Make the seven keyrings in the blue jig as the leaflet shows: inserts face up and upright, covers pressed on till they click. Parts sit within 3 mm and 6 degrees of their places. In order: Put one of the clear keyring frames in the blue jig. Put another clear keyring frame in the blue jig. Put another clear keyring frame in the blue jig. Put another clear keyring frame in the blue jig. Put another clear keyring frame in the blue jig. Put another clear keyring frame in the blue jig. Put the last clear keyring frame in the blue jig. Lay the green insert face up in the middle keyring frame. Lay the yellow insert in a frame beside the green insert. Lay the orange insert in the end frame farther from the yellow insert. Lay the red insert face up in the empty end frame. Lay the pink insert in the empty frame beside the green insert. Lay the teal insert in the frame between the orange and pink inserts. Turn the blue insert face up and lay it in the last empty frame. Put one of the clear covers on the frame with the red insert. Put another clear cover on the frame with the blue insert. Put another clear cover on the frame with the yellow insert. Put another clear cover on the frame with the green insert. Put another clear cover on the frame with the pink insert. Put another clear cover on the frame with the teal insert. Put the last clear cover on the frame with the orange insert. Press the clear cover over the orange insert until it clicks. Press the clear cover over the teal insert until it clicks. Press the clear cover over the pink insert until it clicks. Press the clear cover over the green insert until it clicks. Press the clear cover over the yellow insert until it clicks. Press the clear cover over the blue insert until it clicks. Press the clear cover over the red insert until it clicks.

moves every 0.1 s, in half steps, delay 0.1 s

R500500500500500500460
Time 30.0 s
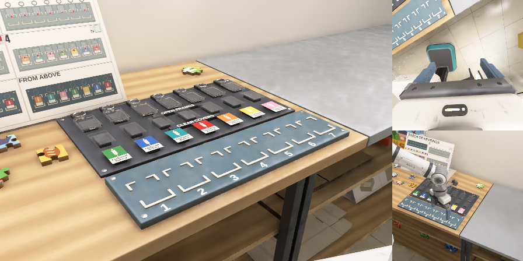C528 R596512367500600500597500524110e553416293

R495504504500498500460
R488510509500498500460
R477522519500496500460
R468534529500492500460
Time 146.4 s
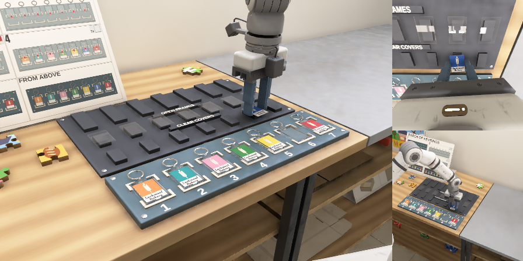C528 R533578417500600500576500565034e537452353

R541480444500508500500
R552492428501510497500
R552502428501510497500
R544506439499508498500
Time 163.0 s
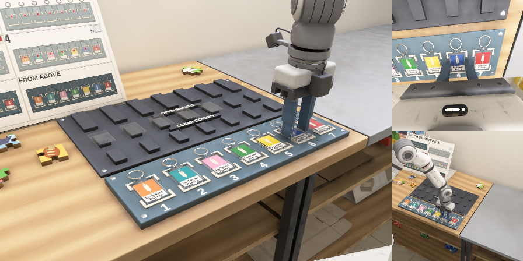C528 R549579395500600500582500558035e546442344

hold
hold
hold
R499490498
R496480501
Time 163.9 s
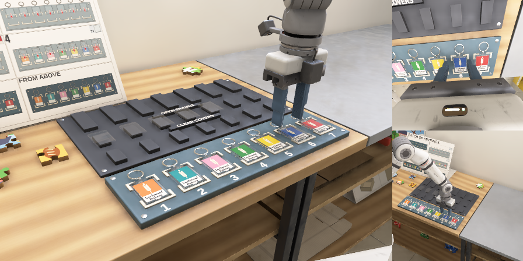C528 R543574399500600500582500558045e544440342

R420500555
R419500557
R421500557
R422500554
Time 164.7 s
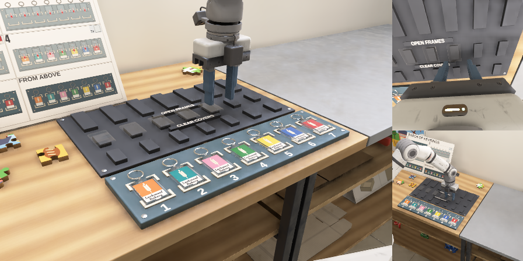C528 R513575421500600499582500558045e527453352

R484510510
R493506505
hold
R500502500
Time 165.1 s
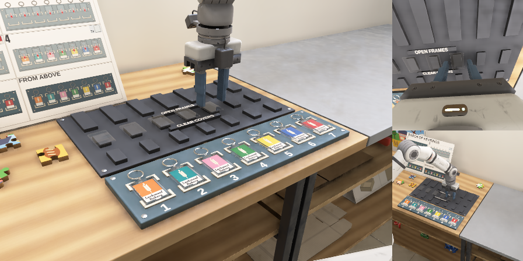C528 R510577423500600500582500558045e525456355

hold
hold
R500502500
R500506500
R500510500
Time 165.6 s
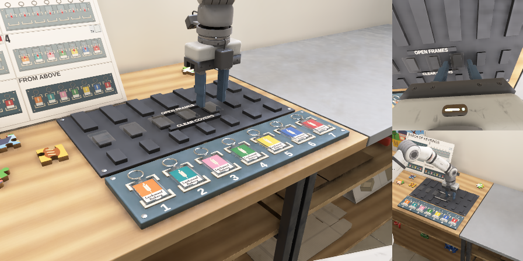C528 R510577423500600500582500558045e525456355

R500510500
R500508500
R500506500
hold
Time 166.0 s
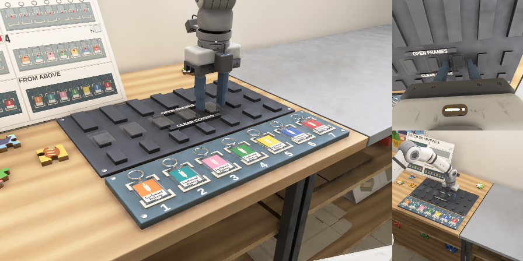C528 R510579423500600500582500558045e525458356

hold
hold
R500498500500500500489
hold
hold
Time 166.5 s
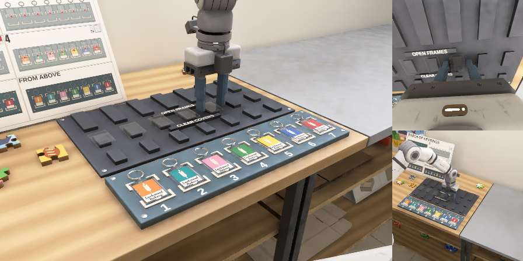C528 R510580423500600500582500558039e525458356

hold
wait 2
R499492498
R501482497
R510474486
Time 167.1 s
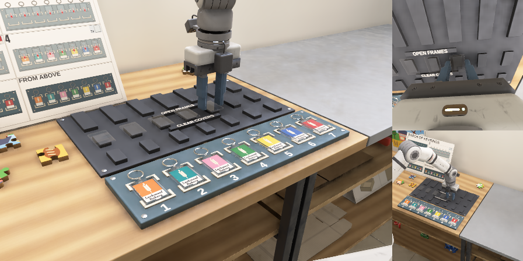C528 R510579423500600500582500558035e525458356

R521474471
R537480450
R550490433
R555496424
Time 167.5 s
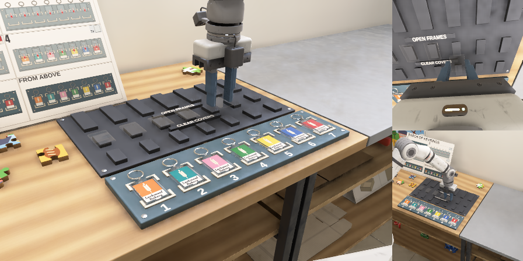C528 R516574415500600500582500558035e527451351

R555498422
R555500422
R555500424
R550504433
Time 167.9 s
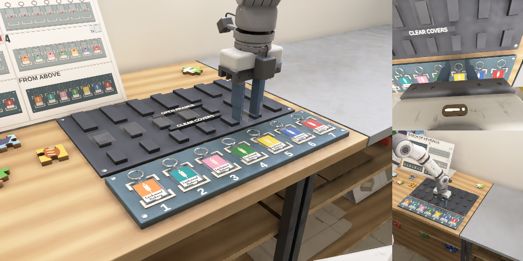C528 R527574399500600500582500558035e533442343

R541508444
R528510460
R520512473
R511510483
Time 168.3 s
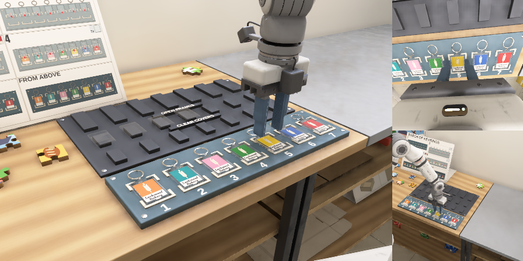C528 R535576388500600500582500558035e538437339

R505506492
R503502497
hold
R500500500
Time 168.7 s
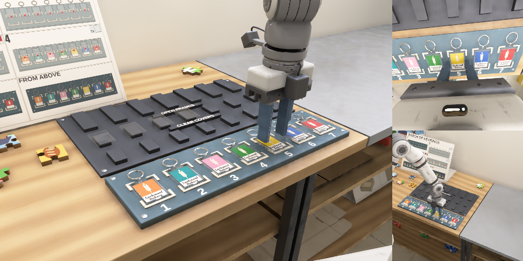C528 R536577386500600500582500558035e539438339

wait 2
R500504500
R500510500
R500510500
R500506500
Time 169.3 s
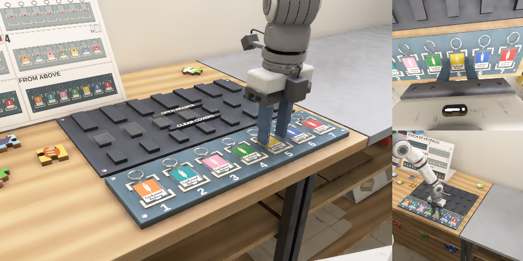C528 R536578386500600500582500558035e539438340

R500504500
hold
hold
hold
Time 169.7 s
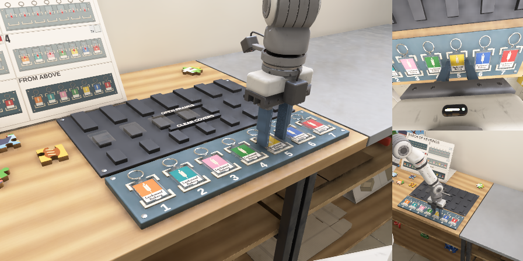C528 R536579386500600500582500558035e538439341

R500500500500500500510
hold
hold
hold
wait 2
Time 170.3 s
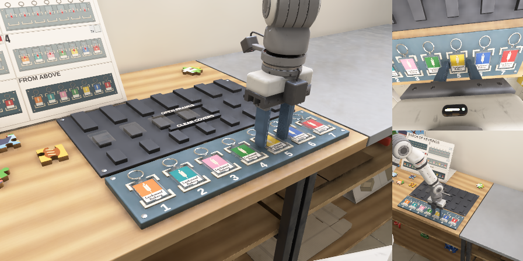C528 R536579386500600500582500558045e538439341

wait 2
R500490500
R498480501
R483474511
R464474524
R442482540
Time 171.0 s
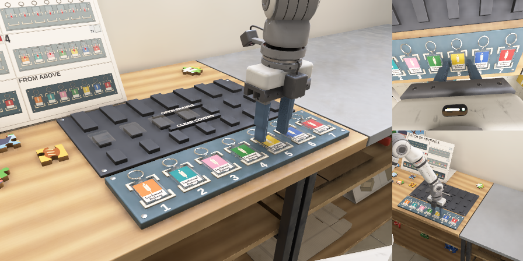C528 R535576387500600500582500558045e538437339

R429492550
R420500555
R418502556
R421500557
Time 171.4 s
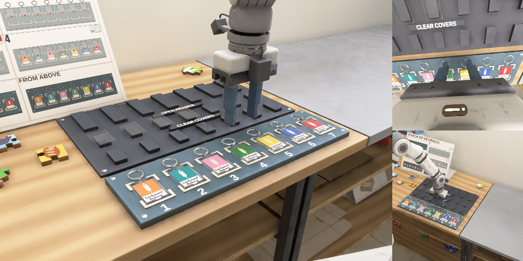C528 R520574397500600499582500558045e530441342

R423500556
R431504549
R440508541
R457512528
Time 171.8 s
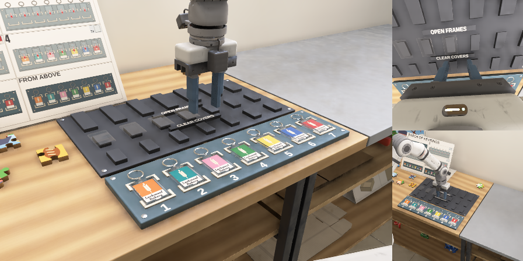C528 R504574409500600499582500558045e522448347

R471514519
R485510512
R493506505
R498502501
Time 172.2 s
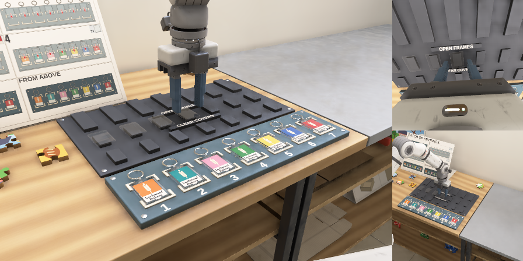C528 R498577414500600499582500558045e518453350

hold
R500500500
hold
R500500500
R500504500
R500508500
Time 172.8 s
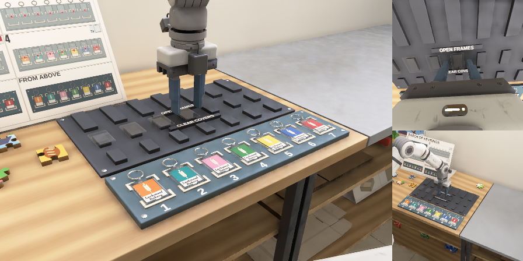C528 R497577414500600500582500558045e518453350

R500510500
R500508500
R500506500
R500506500
